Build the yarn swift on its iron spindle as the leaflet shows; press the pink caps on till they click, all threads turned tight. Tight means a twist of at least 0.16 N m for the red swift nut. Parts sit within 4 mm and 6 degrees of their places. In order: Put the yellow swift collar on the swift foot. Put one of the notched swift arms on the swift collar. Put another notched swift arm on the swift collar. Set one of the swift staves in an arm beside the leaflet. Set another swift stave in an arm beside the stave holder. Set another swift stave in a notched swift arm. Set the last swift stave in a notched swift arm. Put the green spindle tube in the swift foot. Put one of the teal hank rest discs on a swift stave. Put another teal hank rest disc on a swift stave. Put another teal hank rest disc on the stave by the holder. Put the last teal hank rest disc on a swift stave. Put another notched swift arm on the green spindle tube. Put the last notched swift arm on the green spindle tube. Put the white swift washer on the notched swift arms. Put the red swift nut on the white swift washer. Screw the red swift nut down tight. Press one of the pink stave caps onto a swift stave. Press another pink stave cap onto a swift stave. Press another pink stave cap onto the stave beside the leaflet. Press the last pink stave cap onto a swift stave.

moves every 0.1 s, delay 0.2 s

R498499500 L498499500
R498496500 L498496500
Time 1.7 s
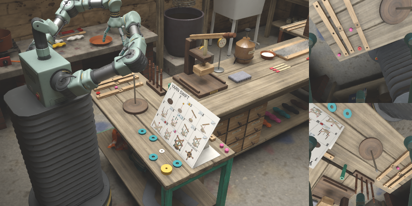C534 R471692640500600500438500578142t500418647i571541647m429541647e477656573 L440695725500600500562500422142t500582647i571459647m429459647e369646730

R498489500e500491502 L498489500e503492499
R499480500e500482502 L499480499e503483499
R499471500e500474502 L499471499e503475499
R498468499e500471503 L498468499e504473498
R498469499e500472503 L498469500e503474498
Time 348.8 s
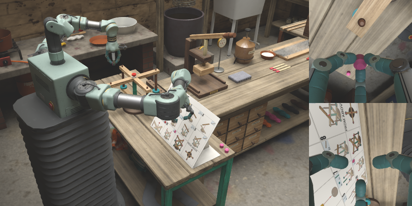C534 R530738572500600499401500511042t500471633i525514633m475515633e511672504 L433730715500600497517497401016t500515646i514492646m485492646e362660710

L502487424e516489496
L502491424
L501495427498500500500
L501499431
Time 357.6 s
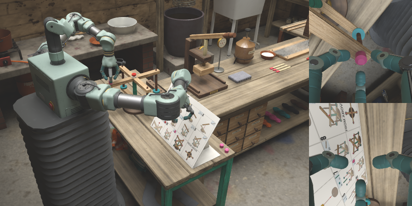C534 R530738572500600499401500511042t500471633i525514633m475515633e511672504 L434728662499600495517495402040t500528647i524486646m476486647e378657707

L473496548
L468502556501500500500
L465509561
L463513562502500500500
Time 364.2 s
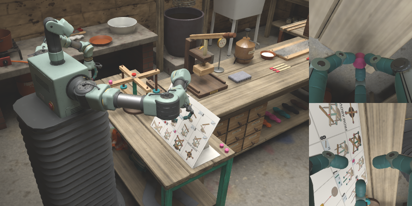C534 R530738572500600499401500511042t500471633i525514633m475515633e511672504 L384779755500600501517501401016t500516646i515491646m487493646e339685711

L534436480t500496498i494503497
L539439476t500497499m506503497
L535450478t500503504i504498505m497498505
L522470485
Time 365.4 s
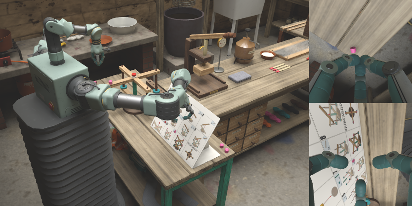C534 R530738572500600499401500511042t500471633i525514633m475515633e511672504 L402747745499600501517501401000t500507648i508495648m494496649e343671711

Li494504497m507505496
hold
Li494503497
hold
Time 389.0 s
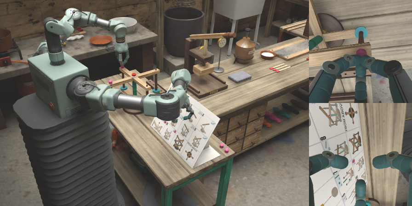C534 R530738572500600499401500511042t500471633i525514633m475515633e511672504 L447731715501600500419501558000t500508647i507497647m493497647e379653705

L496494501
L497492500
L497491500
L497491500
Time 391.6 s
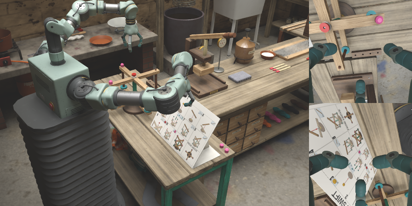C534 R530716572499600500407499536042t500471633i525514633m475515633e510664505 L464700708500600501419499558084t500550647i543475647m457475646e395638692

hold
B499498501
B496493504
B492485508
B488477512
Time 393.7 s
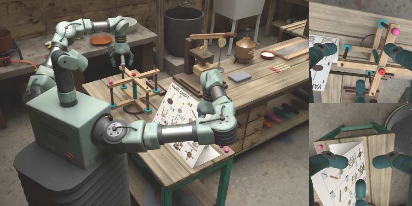C534 R559716527499600499400499506042t500471633i525514633m475515633e562664456 L456699637499600501405499531084t500550647i543475647m457475646e394638599

B483467517
B487475513
B490482510
B494490505
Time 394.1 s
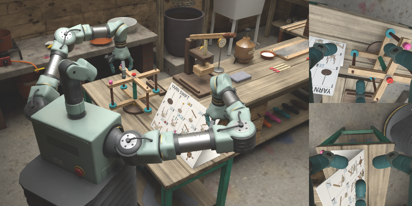C534 R567716519499600499400499500042t500471633i525514633m475515633e572664450 L456699623499600501403499526084t500550647i543475647m457475646e397638583

B498495504
B499493508
B498485518
B496475529
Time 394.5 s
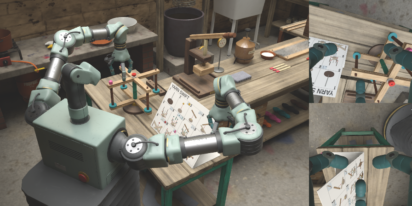C534 R568716518500600499400500499042t500471633i525514633m475515633e575664449 L456700620500600500403499524084t500550647i543475647m457475646e397638579

R503500495501500500500 B494465539
B492457548
B492451556
B492446563
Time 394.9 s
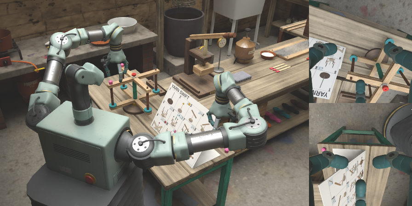C534 R571716524500600499401500489042t500471633i525514633m475515633e588664456 L450700615500600500401500514084t500550647i543475647m457475646e396638566

B492442567
B492440570
B492439571
B492439570
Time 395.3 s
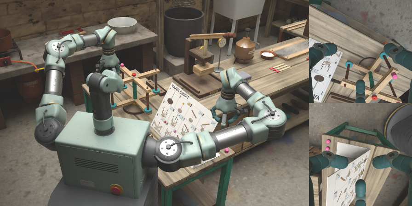C534 R578716536500600500405500470042t500471633i525514633m475515633e607664474 L442700602500600500400500495084t500550647i543475647m457475646e398638544

R500498498 B492441568
B492445564
B492450558
B493457551
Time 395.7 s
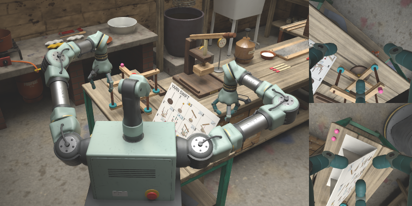C534 R583716551500600500413500451042t500471633i525514633m475515633e623664496 L436699587499600500403499474084t500550647i543475647m457475646e404638521

B494464542
B495472532
B497481522
B498490512
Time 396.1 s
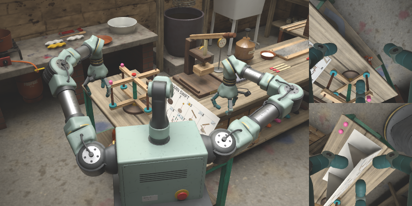C534 R584716562500600499421500439042t500471633i525514633m475515633e631664511 L433700576499600500408499461084t500550647i543475647m457475646e410638507

hold
hold
hold
hold
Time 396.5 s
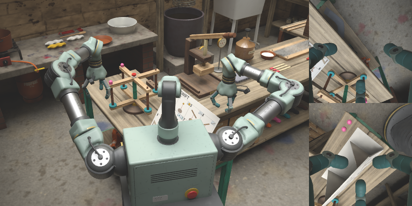C534 R583716564500600500423500436042t500471633i525514633m475515633e632664514 L432700574499600500409499458084t500550647i543475647m457475646e411638505

hold
hold
hold
hold
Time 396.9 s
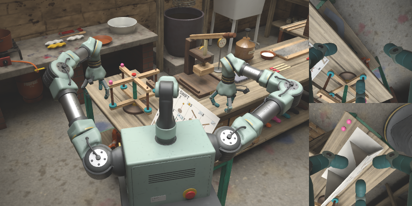C534 R583716564500600500423500436042t500471633i525514633m475515633e632664513 L432700574499600500409499458084t500550647i543475647m457475646e412638505

hold
hold
Rt500493506i506504506m494503506
Rt500476514i521513514m479512514
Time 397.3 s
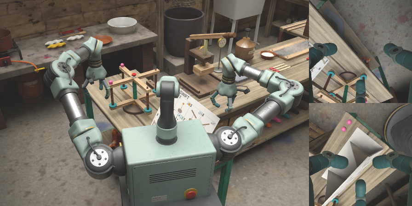C534 R583716564500600500423500436042t500471633i525514633m475515633e632664513 L432700574499600500409499458084t500550647i543475647m457475646e412638505

Rt500464514i534520514m466519514
Rt500458507i537521507m463521507
Rt500471500
Rt500484498i513507498m487508498
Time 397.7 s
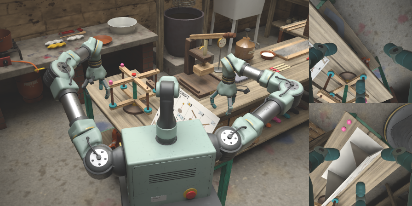C534 R584716564500600500423500436104t500441648i552530648m448530648e632664513 L432700574499600500409499458084t500550647i543475647m457475646e412638505

hold
Rm498501499
R501499500t500507500i496498499m504498499
R509501506t500513500i490495500m510494500
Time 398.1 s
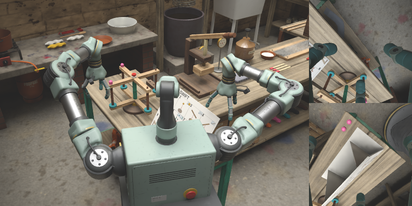C534 R583716564500600500423500436142t500417647i571540647m429541647e632664513 L432700574499600500409499458084t500550647i543475647m457475646e412638505

R518504513t500512500i490495500m510494500
R530509522t500509500i490494500m510494500
R539514529t500506500i491494500m509495500
R546521533t500504500i490494500m509495500
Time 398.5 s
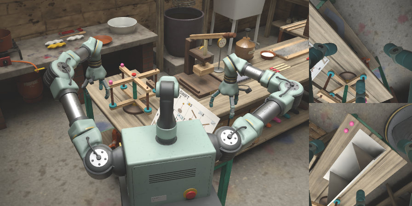C534 R589718568500600499423500436120t500432647i559534647m441534647e633665513 L432700574499600500409499458084t500550647i543475647m457475646e412638505

R546526533t500505500i490495500m509494500
R538531526t500506500i490495500m509494500
R526535517t500508500i490494500m510494500
R511541505t500508500i490494500m510495500
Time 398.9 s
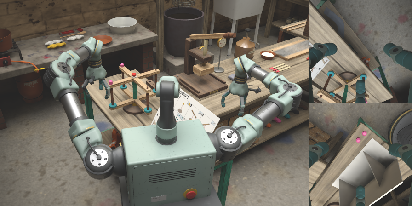C534 R605727580500600499423499436098t500439647i547527647m452527647e632669515 L432700574499600500409499458084t500550647i543475647m457475646e412638505

R499546496t500508500i490494500m510495500
R487554487t500508500i490494500m510494500
R480561481t500508500i489494500m511494500
R477566479501500500500t500511500i489494500m511494500
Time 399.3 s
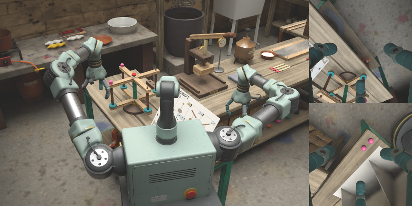C534 R606743580500600499423500436073t500449647i535520647m464521647e632676515 L432700574499600500409499458084t500550647i543475647m457475646e412638505

R478567480t500512500i495497500m505497500e495525506
R483562485t500512500i496497500m505497500
R488554489t500513500
R493542494t500503498i494497498m506496498
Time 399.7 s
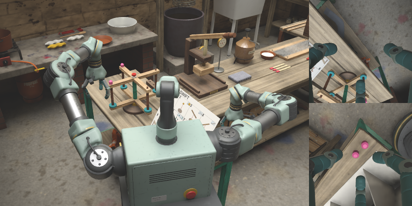C534 R599767574500600500423500436050t500463647i526515647m473516647e632684516 L432700574499600500409499458084t500550647i543475647m457475646e412638505

R497530496t500505498i491495497m510494497
R499516498t500503500i500501500m500500499
R499506499i503502501m497502501
hold
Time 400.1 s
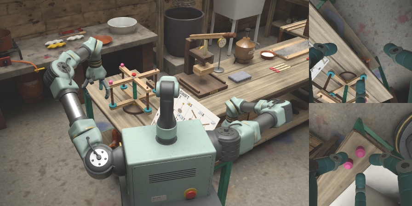C534 R598780573500600500423500436034t500471646i520512645m480511645e630690517 L432700574499600500409499458084t500550647i543475647m457475646e412638505

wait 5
R499498499
hold
hold
R499503499
R499508499
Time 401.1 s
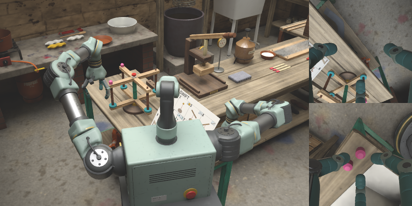C534 R597780573500600500423500436039t500472647i524514646m476514646e630690518 L432700574499600500409499458084t500550647i543475647m457475646e412638505

R499514498
R500516498
R500516499
R499515499
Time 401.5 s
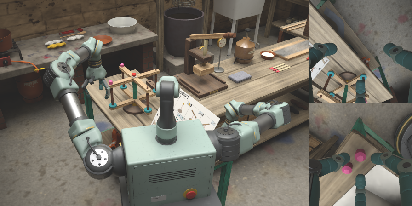C534 R597785573500600500423500436039t500472647i524514646m476514646e629693518 L432700574499600500409499458084t500550647i543475647m457475646e412638505

R499512499
R499509499
R500505499
hold
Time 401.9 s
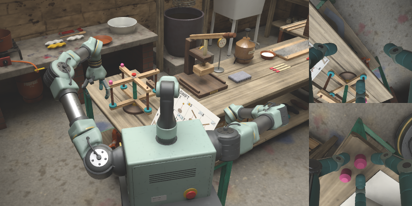C534 R598790573500600500423500436039t500472647i524514646m476514646e627695519 L432700574499600500409499458084t500550647i543475647m457475646e412638505

R499499498
hold
hold
Rt500504500i497498500m503498500
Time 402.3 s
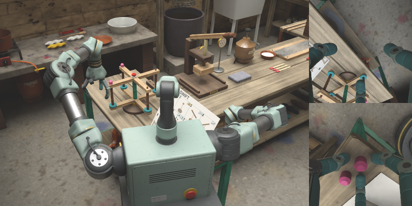C534 R597791573500600500423500436039t500472647i524514646m476514646e627696519 L432700574499600500409499458084t500550647i543475647m457475646e412638505

Rt500505500i496498500m504498500
Rt500505500i496498500m504498500
Rt500505500i496497500m504498500
Rt500505500i496497500m504498500
Rt500505500i496497500m504497500
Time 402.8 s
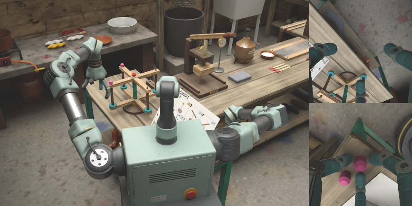C534 R597791573500600500423500436030t500477647i520512646m480512646e627696519 L432700574499600500409499458084t500550647i543475647m457475646e412638505

Rt500505500i496498500m504497500
Rt500505500i496498500m504497500
Rt500505500i496498500m504498500
Rt500503498i497498498m504498498
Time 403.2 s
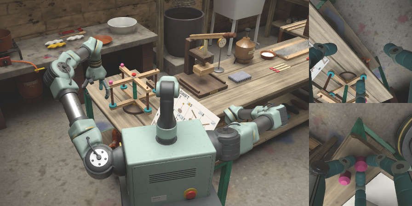C534 R597791573500600500423500436020t500483647i516509647m484509647e627696519 L432700574499600500409499458084t500550647i543475647m457475646e412638505

Rt500506496i492495495m509495495
Rt500510494i487492492m513492492
Ri486492493
Ri487493493m513493493
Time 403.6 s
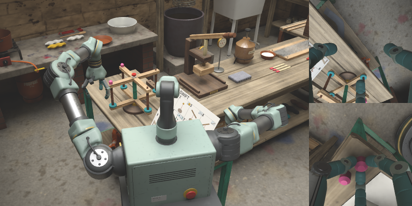C534 R597791573500600500423500436017t500485646i515508646m485508646e627696519 L432700574499600500409499458084t500550647i543475647m457475646e412638505

hold
hold
R500487499
R500474500
R501458504
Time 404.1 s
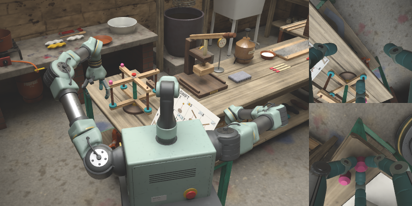C534 R597791573500600500423500436016t500485646i514508646m486508646e627695519 L432700574499600500409499458084t500550647i543475647m457475646e412638505

R500447507
R496436511
R491429513500501500500
R484425514e493468511
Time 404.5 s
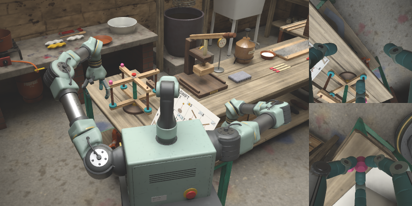C534 R598776575500600500423500436016t500485646i514508646m486508646e630688518 L432700574499600500409499458084t500550647i543475647m457475646e412638505

R479425514499501500500e487466514
R475425513499501500500
R473427512499502500500
R470428512
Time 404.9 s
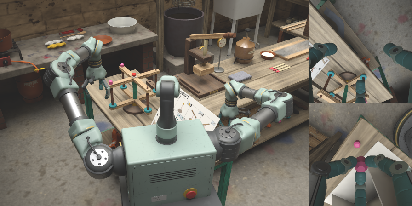C534 R592751580500600500422500437016t500485646i514508646m486508646e628676521 L432700574499600500409499458084t500550647i543475647m457475646e412638505

R469430511500502500500 L500498498
R470437509
R474446507
R479458504500501500500
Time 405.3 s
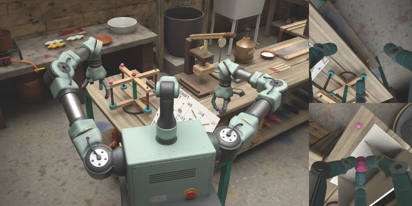C534 R582726585500600500421500439016t500485646i514508646m486508646e620665526 L432700574499600500409499458084t500550647i543475647m457475646e412638505

R484469503
R490481501
hold
hold
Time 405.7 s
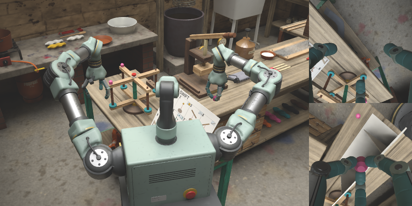C534 R575712587500600500420500440016t500485646i514508646m486508646e615658528 L432700574499600500409499458084t500550647i543475647m457475646e412638505

hold
hold
hold
B502503502
B508513508
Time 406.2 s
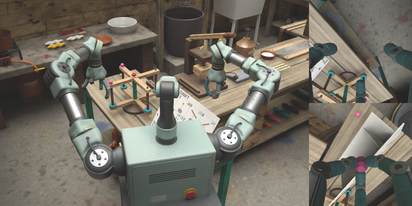C534 R575711587500600500420500440016t500485646i514508646m486508646e615658529 L432700574499600500409499458084t500550647i543475647m457475646e412638505

B515527516
B521539523
B525546527
B526548528
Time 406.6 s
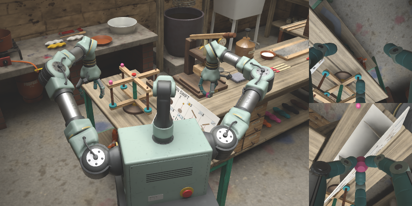C534 R559711593499600500423499436016t500485646i514508646m486508646e599658537 L417699573499600500411499454084t500550647i544475647m457475646e398638504

R500498498500500499500 B524544526
B519534520
B512520512
B505508505
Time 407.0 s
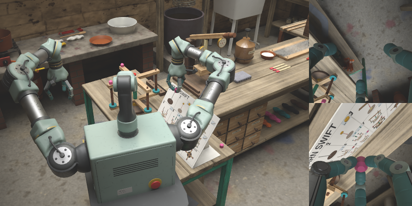C534 R522711603501600499428501431016t500485646i514508646m486508646e571658549 L382701573500600500415500447084t500550647i543475647m457475646e372638501

B508505503
B518510505
B529517508
R487501505499500499500 B536522510
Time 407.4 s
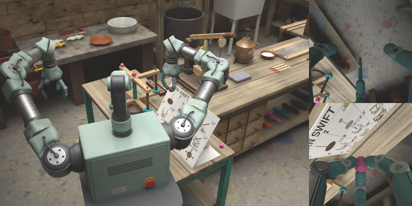C534 R520711605499600500429500430016t500485646i514508646m486508646e565658554 L381697572498600501416499446084t500550647i544475647m457475646e367637503

B540525511
B539525510
B534521508
B524515506
